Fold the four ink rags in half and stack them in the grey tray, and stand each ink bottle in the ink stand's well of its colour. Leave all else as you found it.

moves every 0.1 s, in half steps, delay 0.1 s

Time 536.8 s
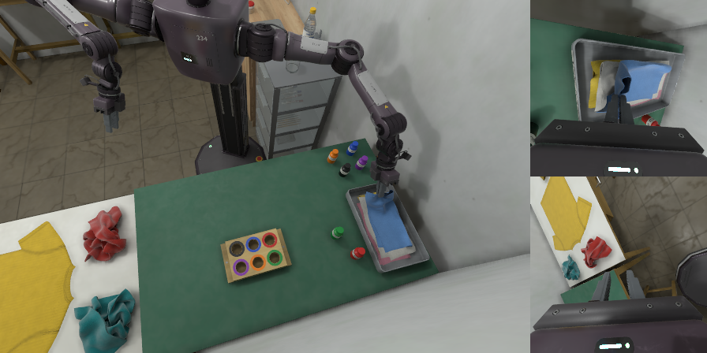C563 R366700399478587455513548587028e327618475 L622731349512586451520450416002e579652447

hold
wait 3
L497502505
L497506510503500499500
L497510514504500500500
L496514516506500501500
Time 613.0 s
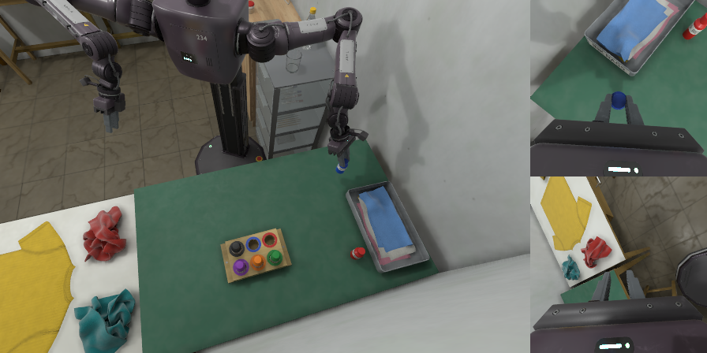C563 R366700399478587455513548587028e328617475 L585719374533589468430500429023e578640467

L445490424500524500500e508514429
L440492430500522500500e504514428
L431494437498520499500e501512430
L426496443498520499500e498514431
L425496445500520500500e493516431
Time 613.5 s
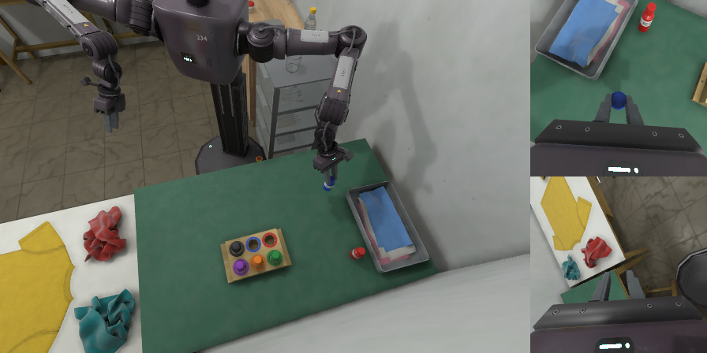C563 R366700399478587455513548587028e328618475 L568718355526589462416501445023e579643448

L425498445500520500500
L425498445498518499500
L425498445500518500500
L422498446499520502500
L422498446499520502500
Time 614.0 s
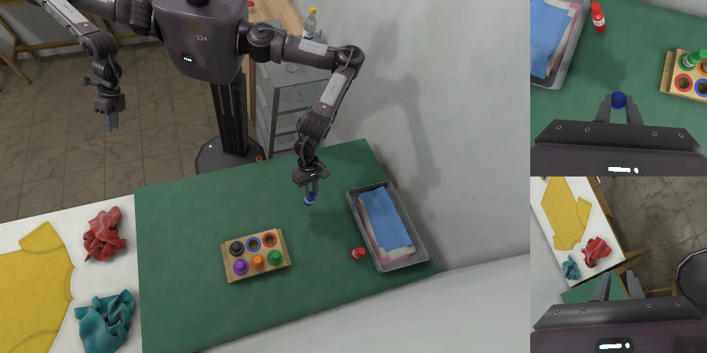C563 R366700399478587455513548587028e328617475 L547718338518589458408500462023e574648430

L424498447500518500500
L425496445498520499500
L425496445498520499500
L424496447500518500500e456508434
L424496447500518500500e452504436
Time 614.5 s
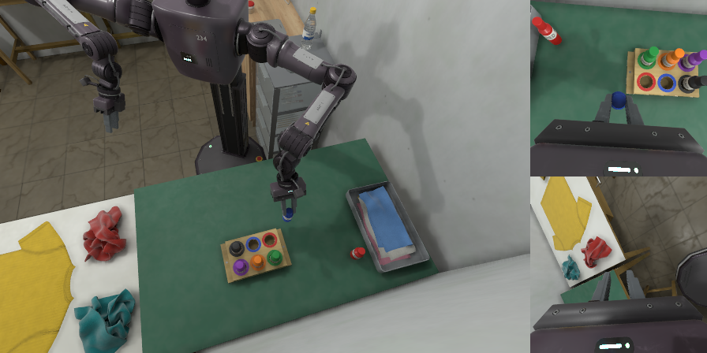C563 R366700399478587455513548587028e328617475 L526718323510589456402500479023e565651412

L425496445498520499500e452502441
L424498447498520499500e448504443
L424496447500520500500
L426498448499518502500
L439508457499516502500
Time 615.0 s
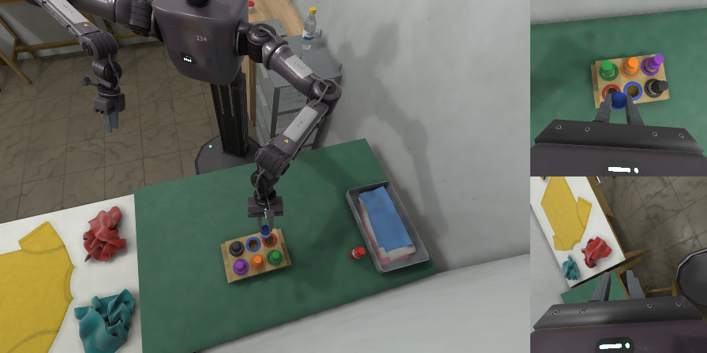C563 R366700399478587455513548587028e328618475 L505718307501589455400500498023e550652397

L455516470498512499500
L476520485498506499500
L493518496
L501510503
hold
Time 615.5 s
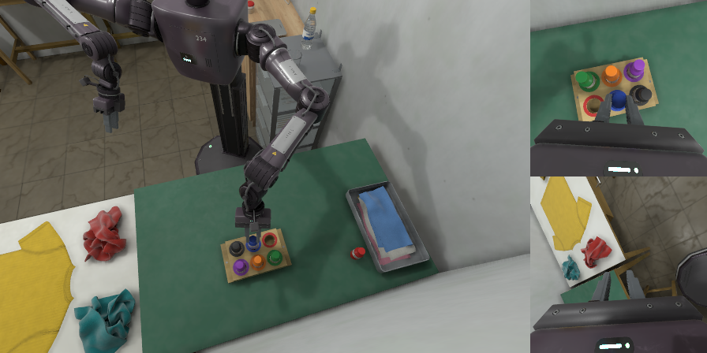C563 R366700399478587455513548587028e328618476 L499723302499589454400501503023e545654393

hold
hold
L498500504
L498504504
L498506504
L499508502
